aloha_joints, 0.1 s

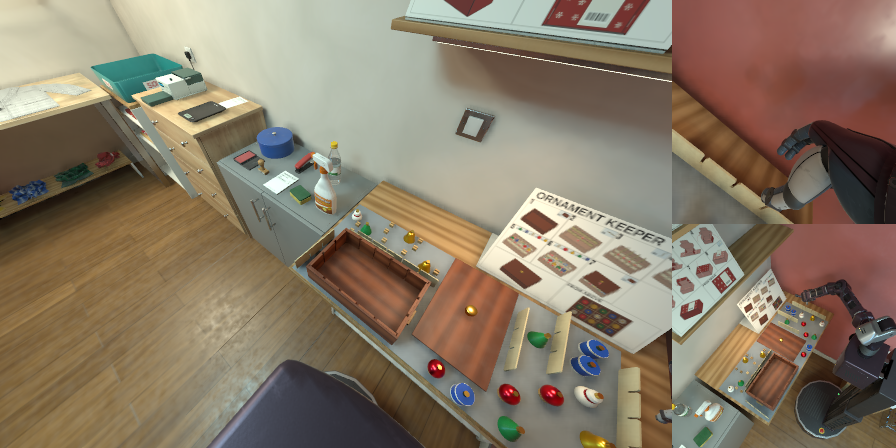R joints 88 49 -131 69 63 -70 128, 506 -467 138, 0 -9 -100, 0 -100 9, 43, tips 13 11 105, 20 65 106, 5 68 105, -8 33 56, -18 32 50. Torso joints 828. Base. Head 41 50. Camera 110 47 705, 48 42 -77, 65 -76 0
[1.528, 0.850, -2.288, 1.210, 1.092, -1.220, 2.240, 0.54, 0.013, 0.011, 0.105, 0.020, 0.065, 0.106, 0.005, 0.068, 0.105, -0.008, 0.033, 0.056, -0.018, 0.032, 0.050, 0.828, 0.000, 0.000, 0.000, 0.710, 0.881]

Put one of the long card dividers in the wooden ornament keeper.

[1.454, 0.820, -2.268, 1.144, 1.083, -1.179, 2.251, 0.29, 0.013, 0.021, 0.105, 0.020, 0.055, 0.106, 0.005, 0.056, 0.105, -0.009, 0.033, 0.056, -0.018, 0.033, 0.050, 0.829, 0.000, 0.000, 0.000, 0.710, 0.881]
